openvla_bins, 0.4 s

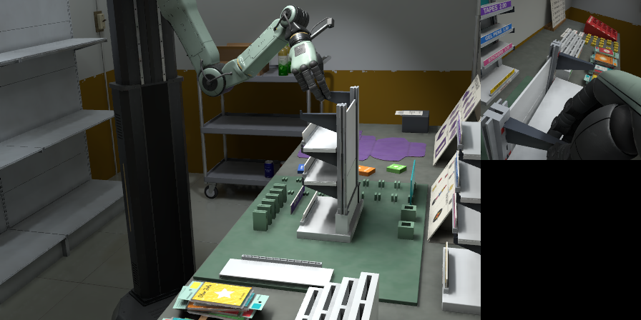R 241 -192 1739, 43 89 16, -30 30 -90, 0, tips 20 48 149, 30 65 150, 8 65 150, -14 52 67. Base. Camera 705, -5 -95 -30

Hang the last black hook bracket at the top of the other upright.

128 129 128 129 125 131 0 129 133 126 128 125 128 128 125 127 128 128 128 128 128 128
